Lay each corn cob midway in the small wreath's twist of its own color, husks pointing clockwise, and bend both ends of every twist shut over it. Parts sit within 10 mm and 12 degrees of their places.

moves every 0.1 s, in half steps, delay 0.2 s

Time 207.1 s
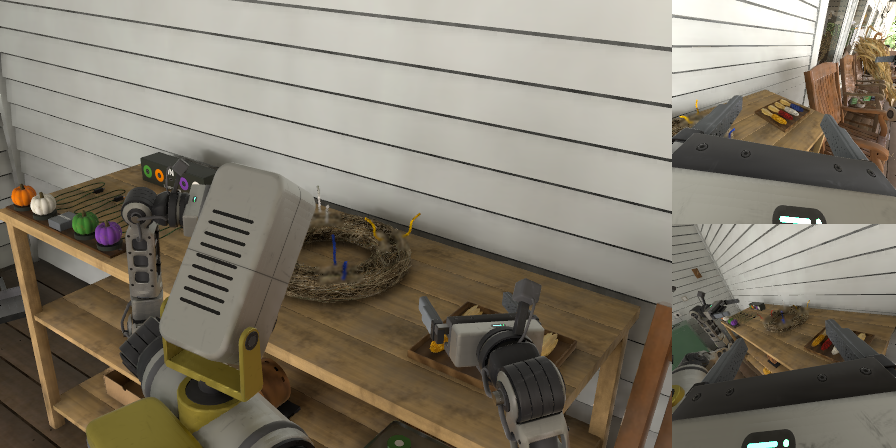C525 R541629465483507598599504516110e560696400 L460637558600507503501518402110e400705563

hold
R500498500 L500498500
R500490500e500490500 L500490500e500490500
R500480500e500480500 L500478500e500480500
R500470500e500470500 L500468500e501470498
R500462500e500462500 L500462500e500462500
R500452500e503452499 L500454500e496452502
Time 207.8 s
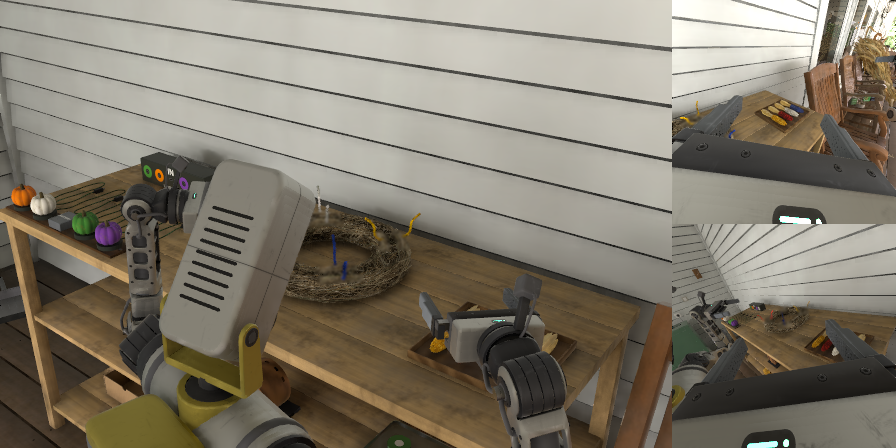C525 R541626465483507598599504516110e560692400 L460634558600507503501518402110e400701563

R500450500e503450499 L500450500e495450504
R500452500e503452499 L500452500e496452502
R500456500e500456500 L500458500e499458502
R500462500e500462500 L500462500e501462498
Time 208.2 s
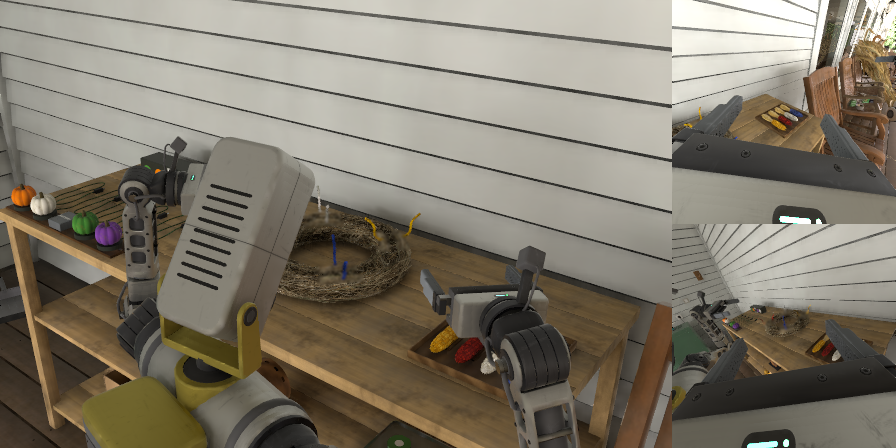C525 R541617465483507598599504516110e561684400 L460625558600507503501518402110e399693563

R500462500e499462502 L500460500e501462498
R500458500e500458500 L500458500e501458498
R500456500e500456500 L500456500e500456500
R500458500e500458500 L500460500e503460499
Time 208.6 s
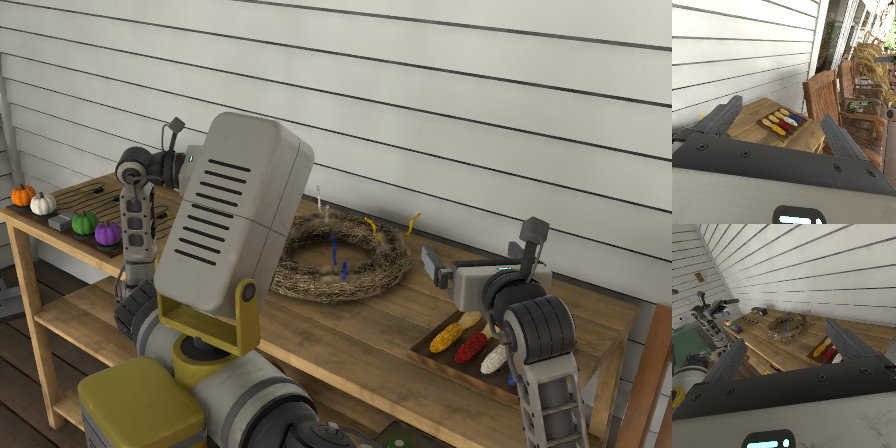C525 R541608465483507598599504516110e561675400 L460616558600507503501518402110e399684563

R500458500e500458500 L500458500e500458500
R500460500e500460500 L500460500e500460500
R500462500e500462500 L500462500e500462500
R500462500e500464500 L500464500e501464498
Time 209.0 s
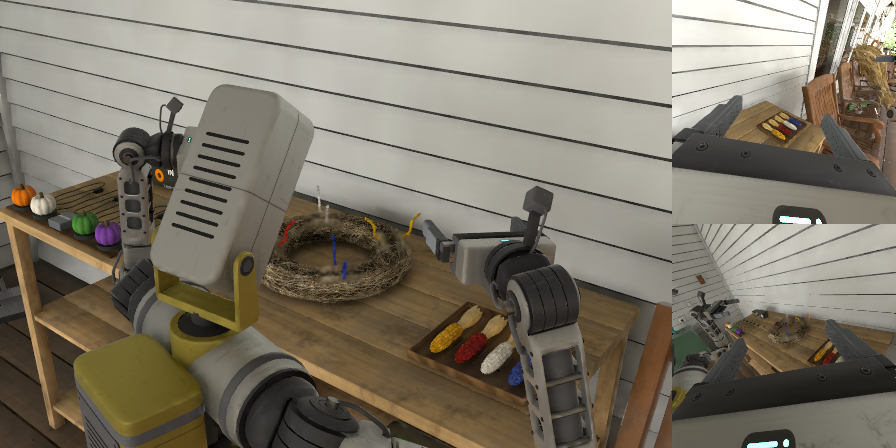C525 R541599465483507598599504516110e561666400 L460607558600507503501518402110e399675563

R500460500e500460500 L500460500e501460498
R500456500e500456500 L500454500e500456500
R500454500e500454500 L500452500e499454502
R500456500e500458500 L500458500e500458500
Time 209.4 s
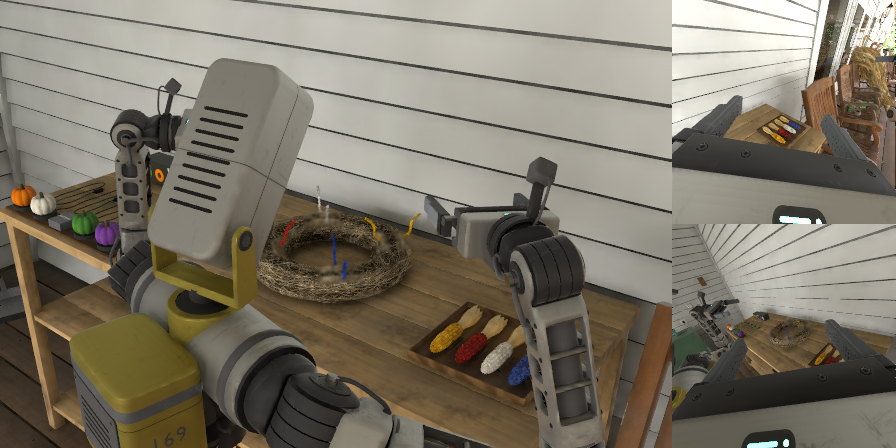C525 R541591465483507598599504516110e561657400 L460599558600507503501518402110e399667563

R500460500e500460500 L500460500e503460499
R500458500e500458500 L500458500e500458500
R500458500e500458500 L500458500e500458500
R500460500e500460500 L500460500e501462498
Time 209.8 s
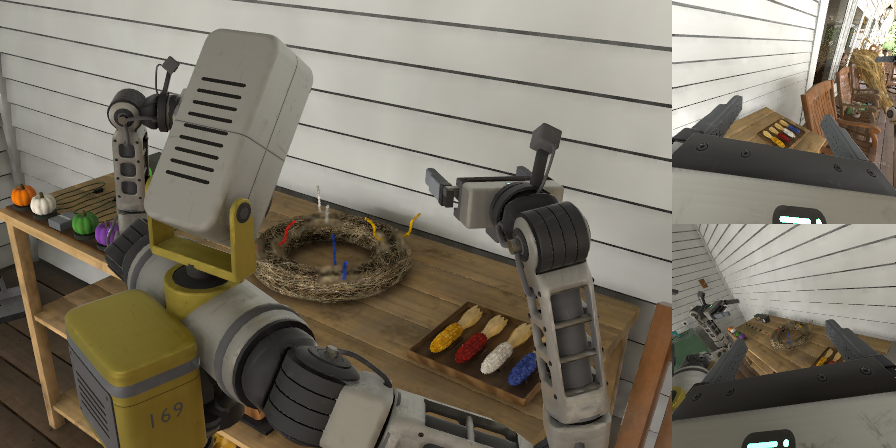C525 R541581465483507598599504516110e561648400 L460589558600507503501518402110e399657563

R500468500e496468500 L500468500e507468497
R500476500e496478500 L500478500e508478495
R500488500 L500488500
hold
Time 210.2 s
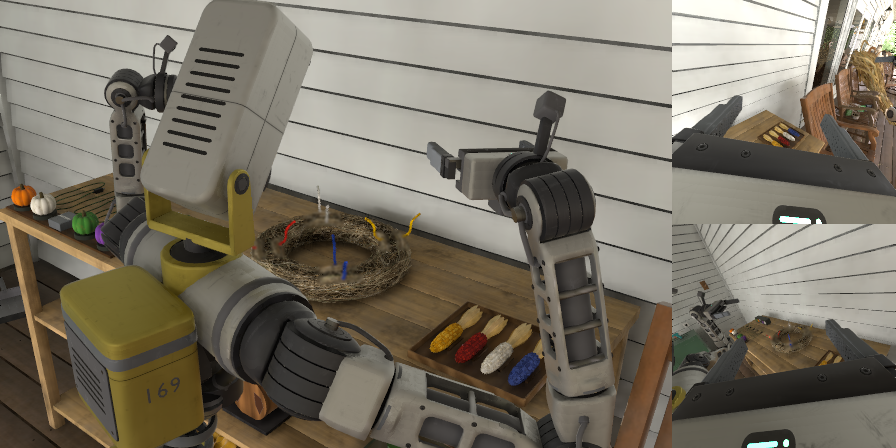C525 R541573465483507598599504516110e561640400 L460581558600507503501518402110e400649563

hold
B500500499
B500500494
B500500488
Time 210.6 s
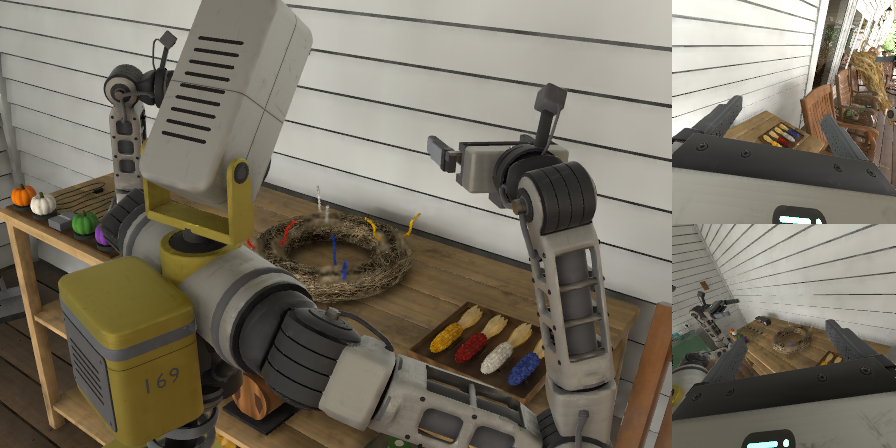C525 R541572465483507598599504516110e560639400 L460580558600507503501518402110e400648563

B500500481
B500500475
B500500469
R501500498 B500500463
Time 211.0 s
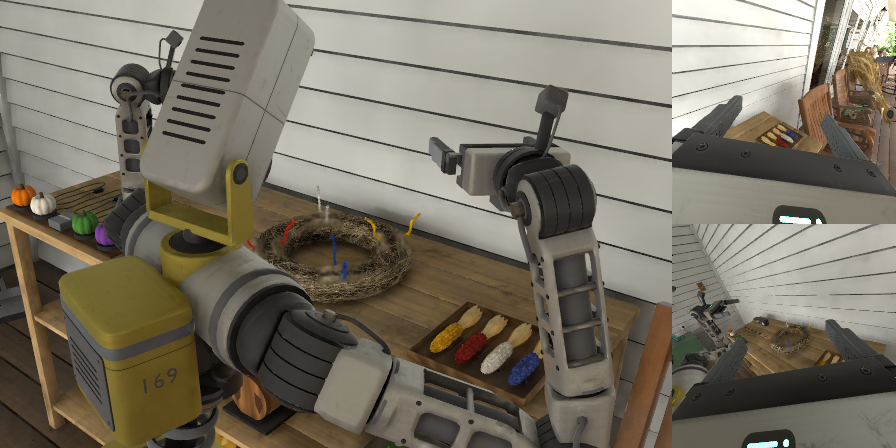C525 R542572462486507599599504513110e559639396 L464580558600507499498518402110e404648564

B500500457
L503500499 B500500451
B500500446
B500500441
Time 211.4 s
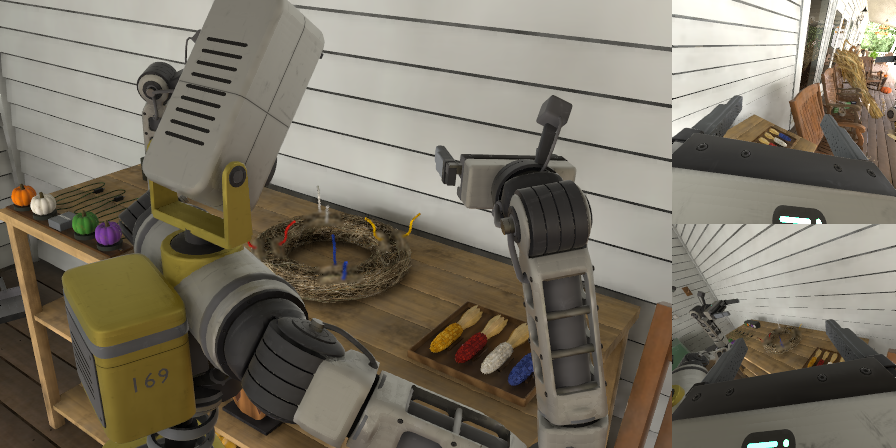C525 R543572451497507600600504503110e553639384 L475580555599507489488518402110e417648568

B500500437
R498498499 B500500432
B500500428
B500500425
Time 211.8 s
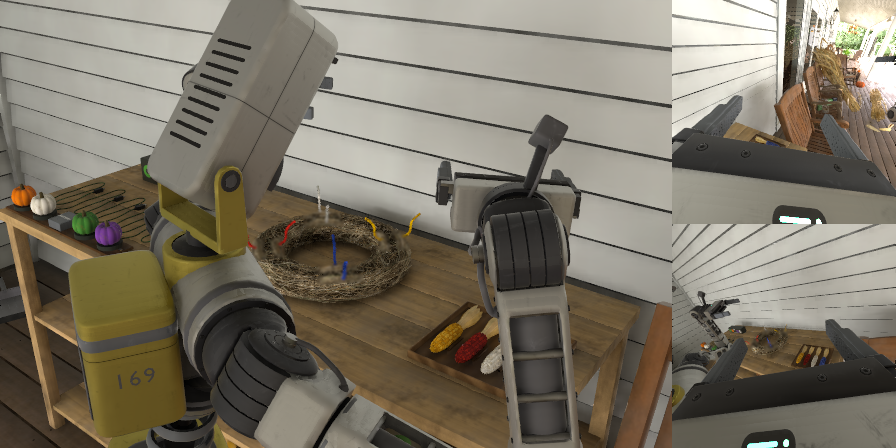C525 R542572435514507599599504486110e540639367 L494580548596507472471518406110e438648571

B500500422
R500500500 B500500419
B500500417
B500500415
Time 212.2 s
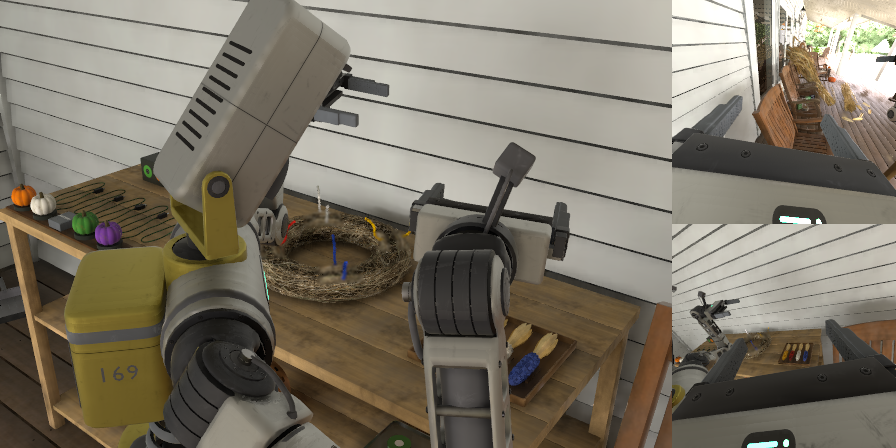C525 R537572414535507593593504464110e520638348 L515580536587507452451518415110e465648570

B500500414
B500500413
B500500413
B500500413
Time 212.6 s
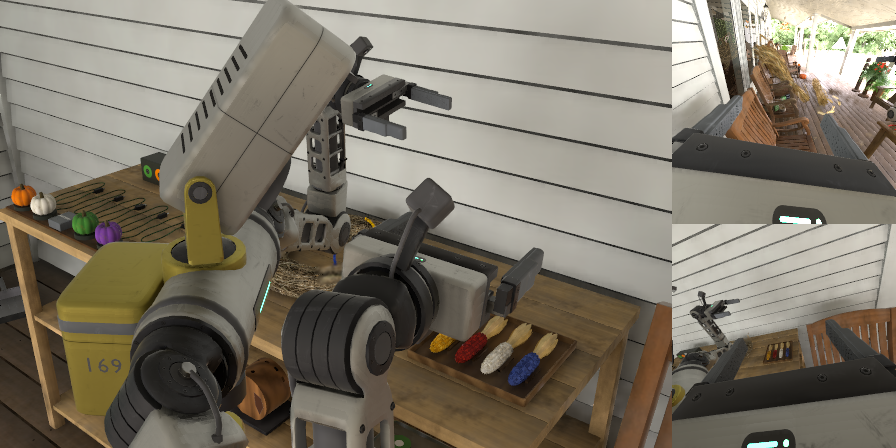C525 R526572392558507581581504442110e493638333 L535580516572507431432518429110e495648561

B500500414
B500500415
B500500417
B500500419
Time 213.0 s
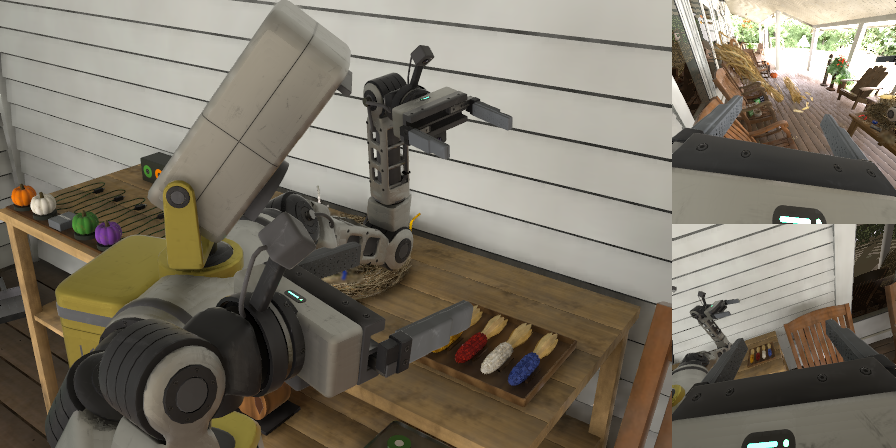C525 R507572372578507562562504421110e455638324 L551580487550507414414518452110e528648540

R500500500 B500500421
B500500424
B500500428
B500500432
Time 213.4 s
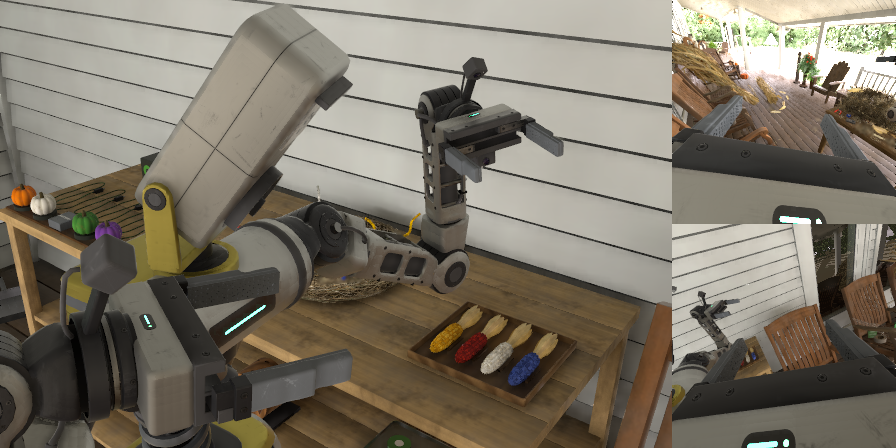C525 R487572359591507541541504409110e426638325 L557580462528507404405518474110e548648518

B500500436
B500500440
B500500445
B500500450
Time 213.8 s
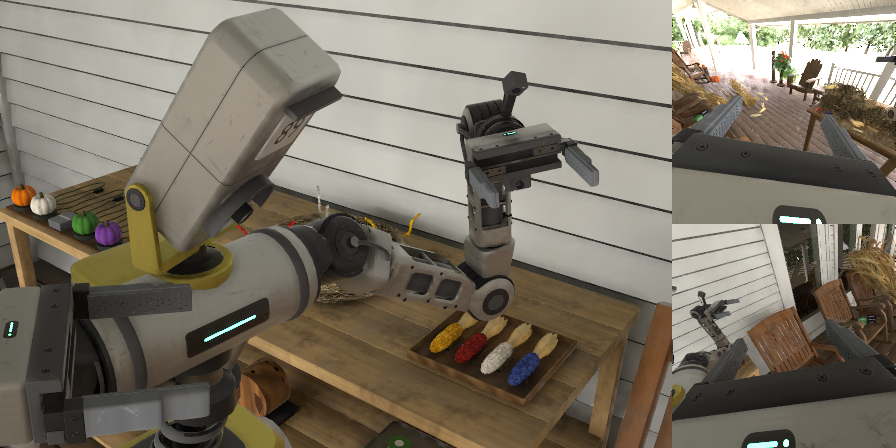C525 R471572354597507525524504403110e408638329 L558580442511507401402518491110e557648502

B500500456
R502500501 B500500462
B500500468
B500500474
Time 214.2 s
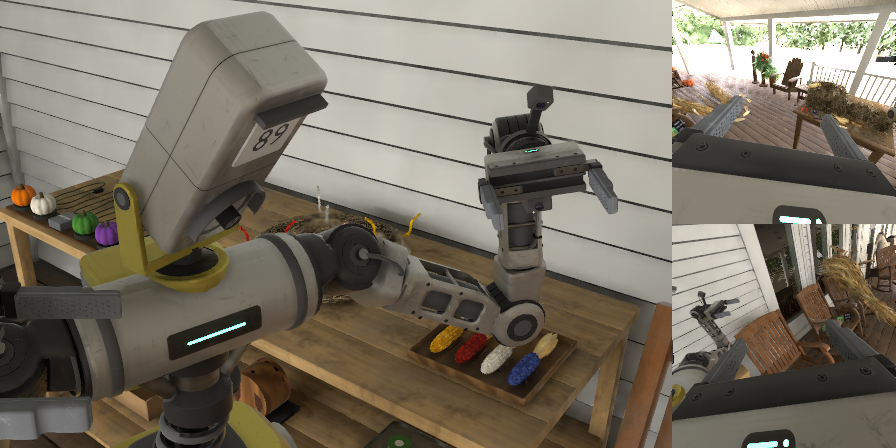C525 R455572351599507508508504400110e387638338 L555580423494507400402518507110e565648482

L501500503 B500500481
B500500487
R503500499 B500500493
B497500498
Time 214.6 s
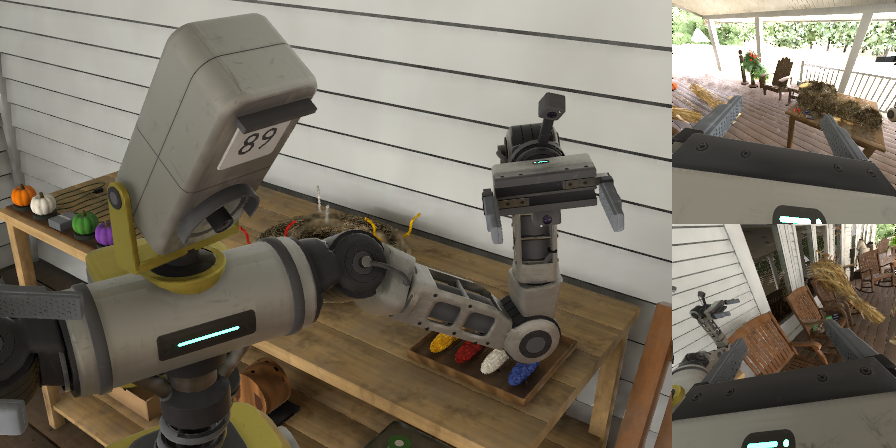C525 R449572350600507502501504400110e382638341 L554580416488507401403518513110e567648475

B488500500
B476500501
R496498507 B464500500
B454500500
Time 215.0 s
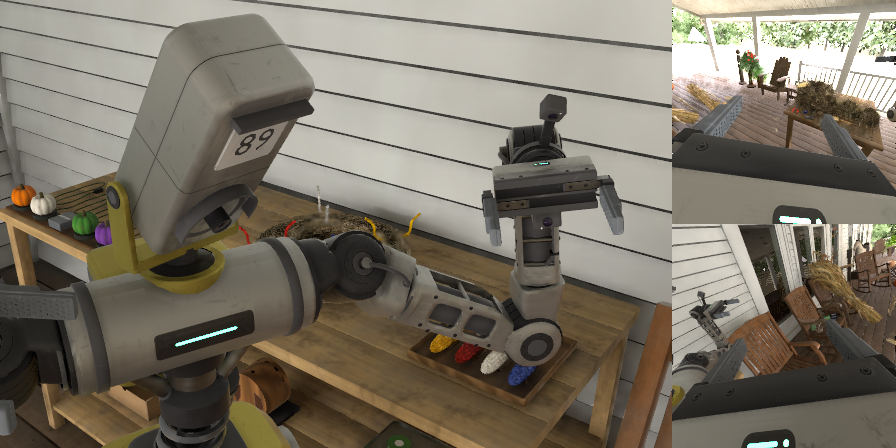C525 R447572352600507501500504400110e378639346 L552580417486507401403518515110e565648478

B446500500
B440500500
B435500500
L499498502 B433500500
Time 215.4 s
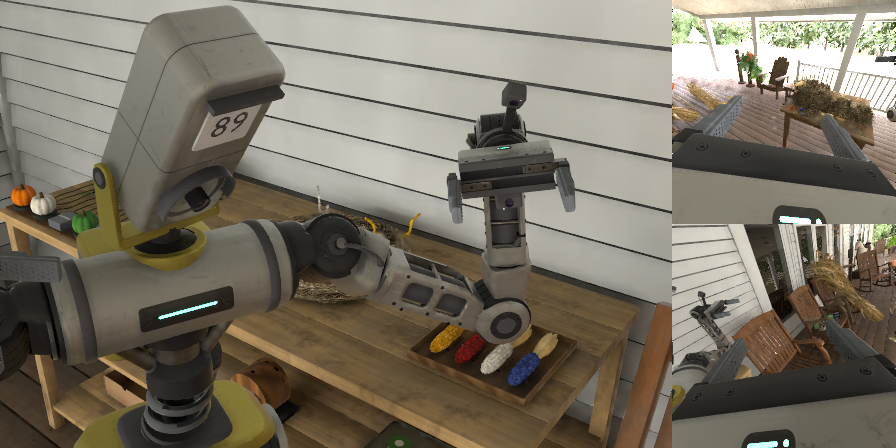C525 R437572371600507501501504400110e368638365 L542580435486507401403518515110e554648497

B433500500
B436500500
B441500500
B448500500
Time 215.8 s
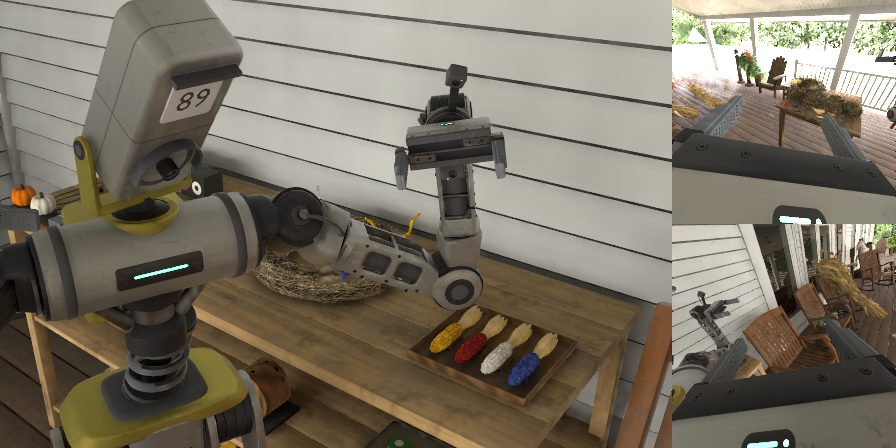C525 R424572393600507501500504400110e357638384 L530579458487507401403518514110e544647516

B457500500
B467500500
B478500500
L502502497 B490500501
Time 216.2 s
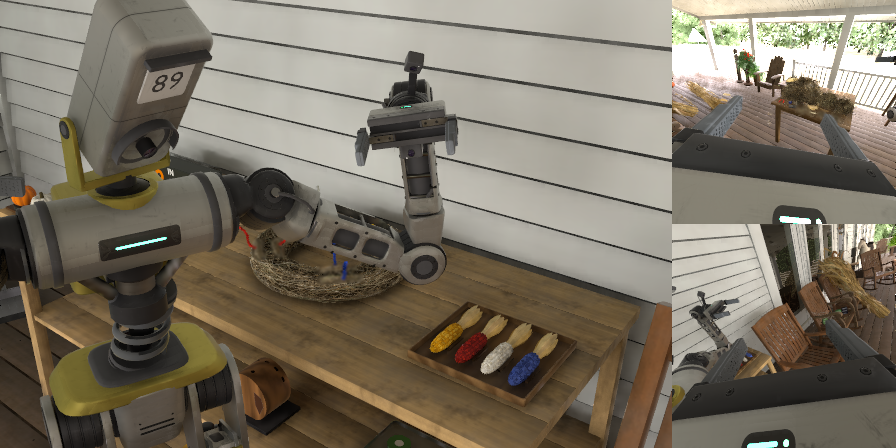C525 R413571413600507501500504400110e346638404 L518579478487507401403518514110e533647536

B498500506
B501500517
B500500531
B500500546
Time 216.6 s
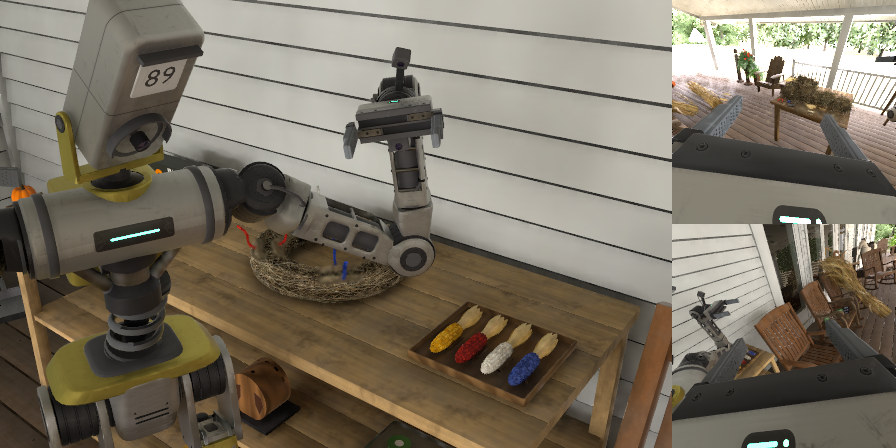C525 R411572418600507501501504400110e344638409 L516579483487507401403518514110e530647542

R502500501 L500500504 B499500557
R503500499 L502500501 B499500566
L502500501 B500500572
B500500575
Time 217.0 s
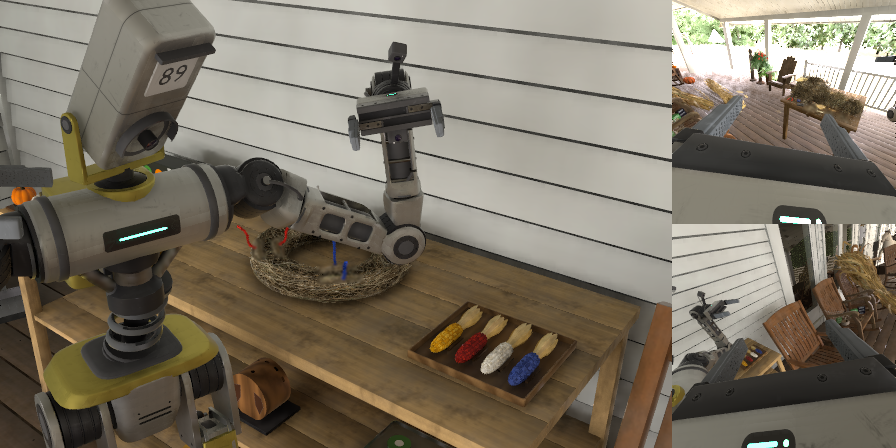C525 R423572418599507514513504401110e357638401 L519579497499507400402518502110e525648556

B500500575
R500500500 B500500572
B500500567
B500500558
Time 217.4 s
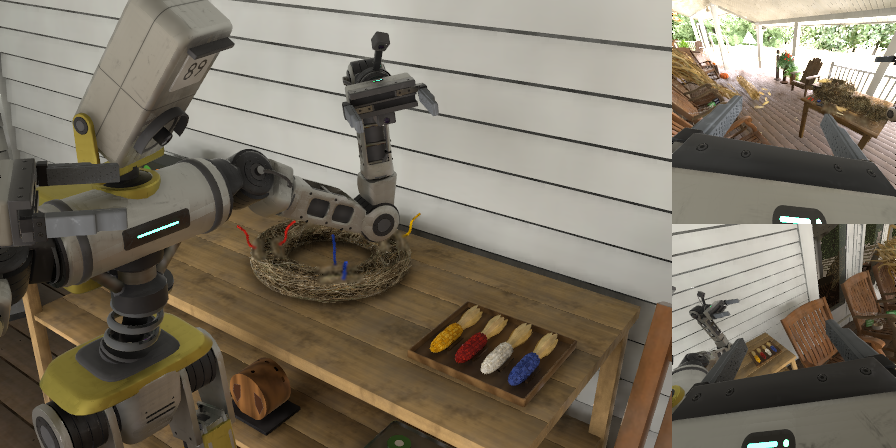C525 R444572424594507535534504406110e383638393 L520580521521507402404518481110e513648581

B500500546
B500500533
L499500497 B500500518
R498500499
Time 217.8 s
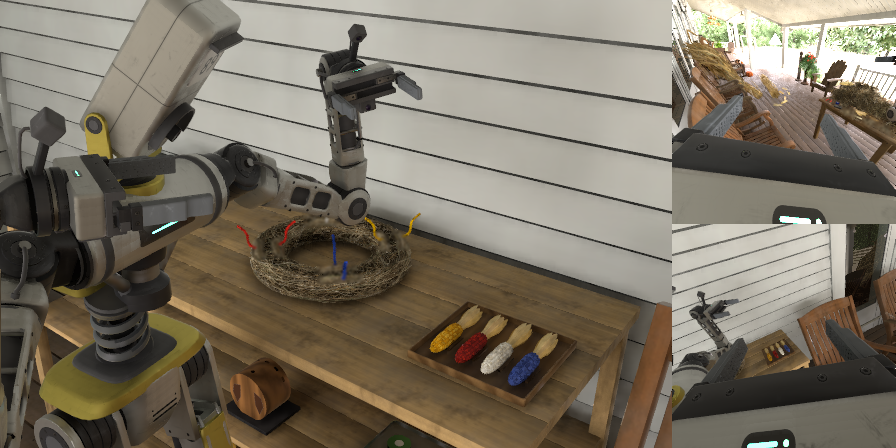C525 R460572432585507552551504414110e407638390 L517579542539507408409518463110e498648600

L499500497
hold
hold
R500500500
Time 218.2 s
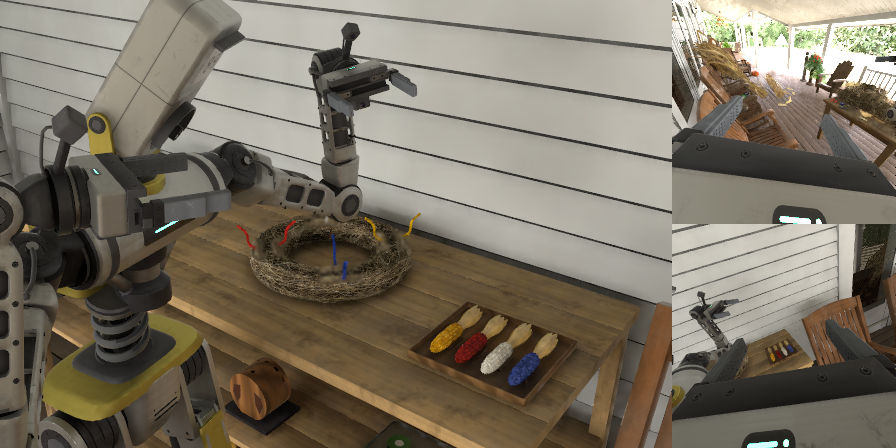C525 R461572433584507553553504415110e408638390 L516579544541507409410518461110e498648601

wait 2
L517518496503500502500
L536538492507498504493
L551554487515494510500
L558562487524488518496
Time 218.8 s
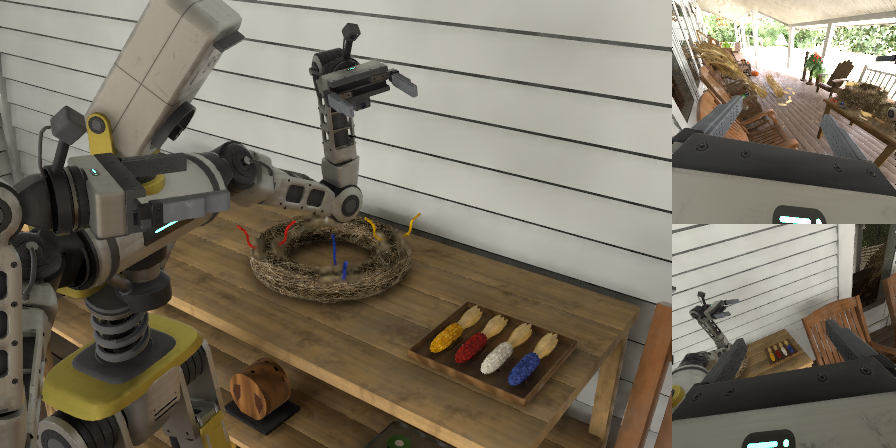C525 R461572433584507553553504415110e408638390 L518581543541508409410518461110e497648600

L560568488529484521500
L557568491528484520496
L557566491528482520500
L557566491527480522496
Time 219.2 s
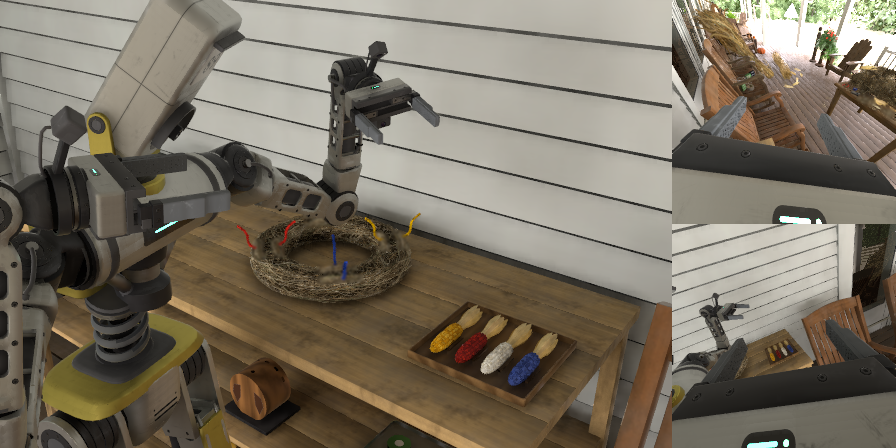C525 R461572433584507553553504415110e408638390 L529593541545526415411515457100e495649603

L555566492525478520500
L554566494522476518496
L552564493519474519500
L552564493518472521497e505456515
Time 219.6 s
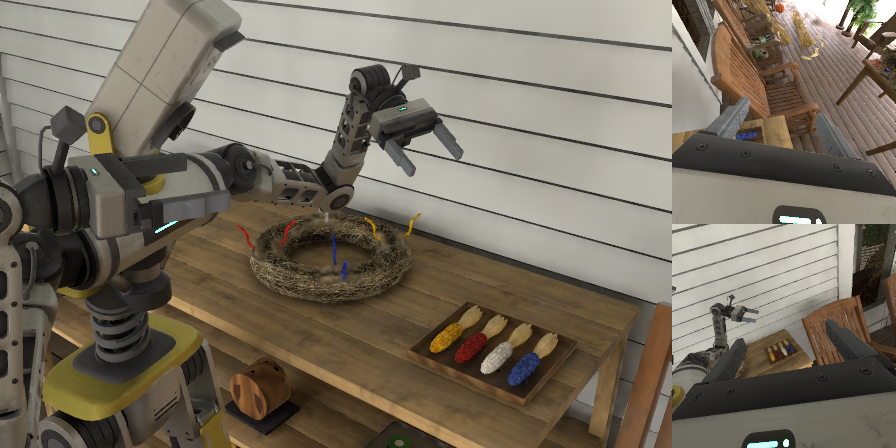C525 R461572433584507553553504415110e408638390 L541608539550549429415511448092e493643608

L551562494516470520500e508456510
L548562495515470517496e514466500
L545562496513468517500e526486481
L543560496510468518497
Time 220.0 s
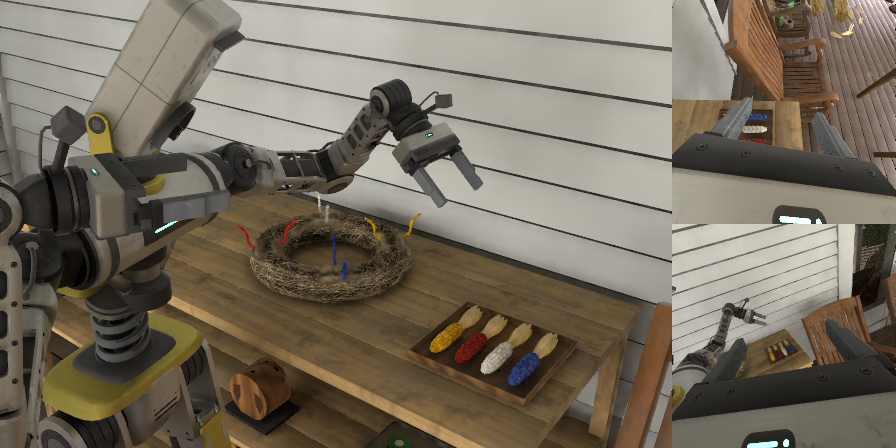C525 R461572433585507553553504415110e408638390 L553621537555565447426507433085e494634611

L541560495508468517500
L539560494508466517497
L536558495508464514500
L534556495506464513497
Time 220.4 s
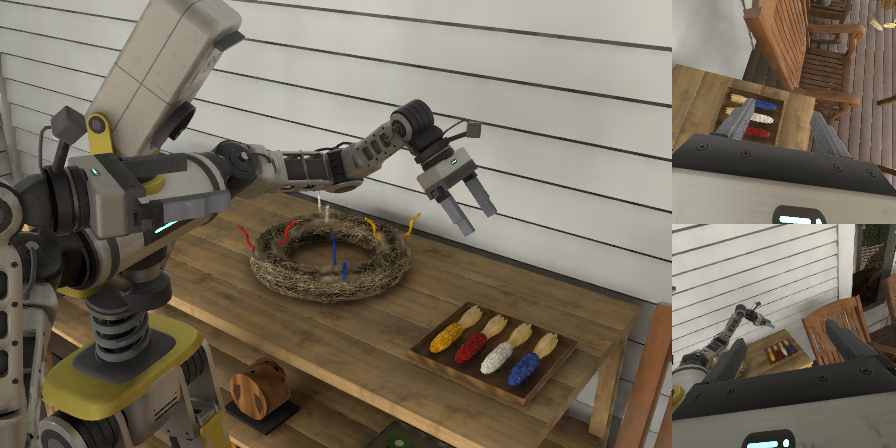C525 R461572433584507553553504415110e408638390 L563636536555577468446504416075e502636602

L533556497503464514500
L533554497501464513497
L530552498501464510500
L525552497501464510500
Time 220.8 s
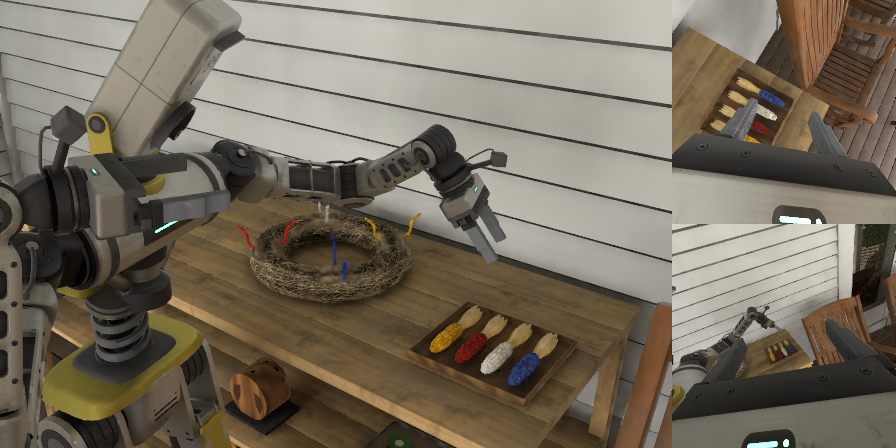C525 R461572433585507553553504415110e408638390 L570647535553583484466503406072e506639595

L525552497499462509500
L524550496499462509495
L521550497500464507500e513496475
L520550498498464506500e511494479
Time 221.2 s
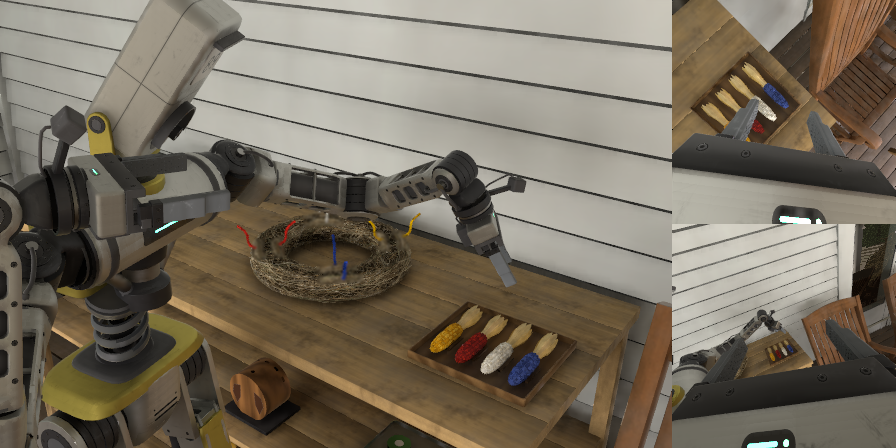C525 R461572433585507553553504415110e408638390 L576658535549587498493502400069e509643587

L518548502497462505500e510500476
L515548498497462505495e511500471
L514546500500462504500e511496471
L513546499498462503500e511494471
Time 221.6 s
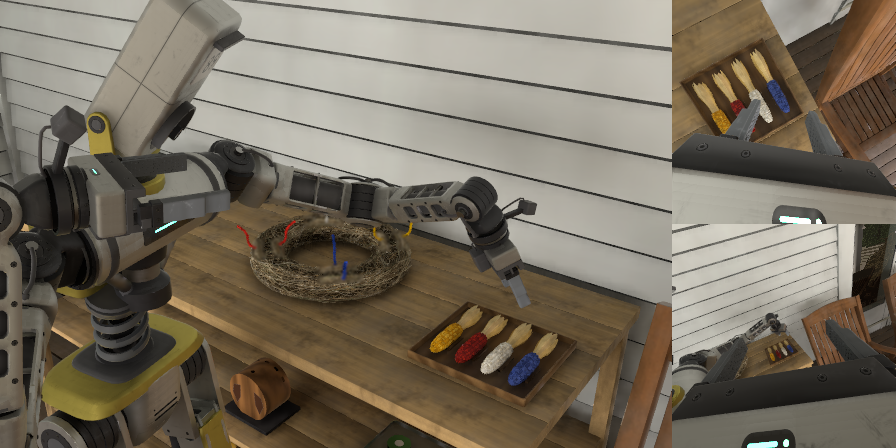C525 R461572433584507553553504415110e408638390 L580669534543590510520501402064e512643581

L512546500498462503500e509498470
L510544499498462503496e509500468
L507544500499462502500e505506465
L507546500497462501497e504504467
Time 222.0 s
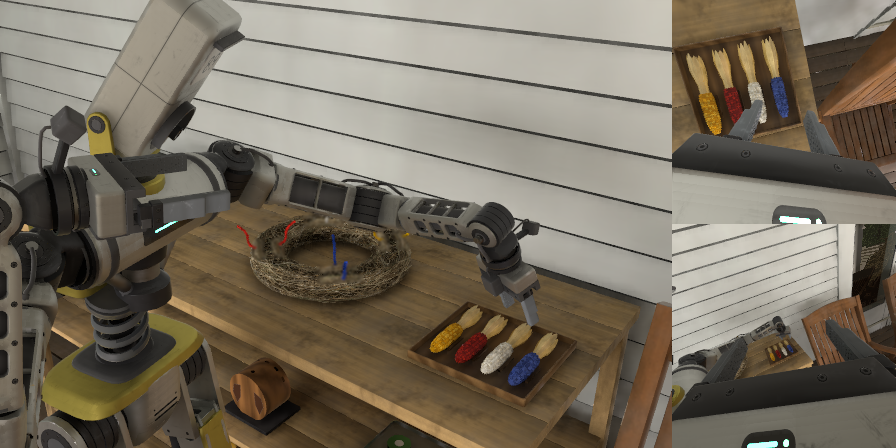C525 R461572433584507553553504415110e408638390 L583678534536591520547501412059e514642574

L504550500497464501500e504504467
L504552500500466500500e504504464
L503552499500474500500
L503546499500486500500
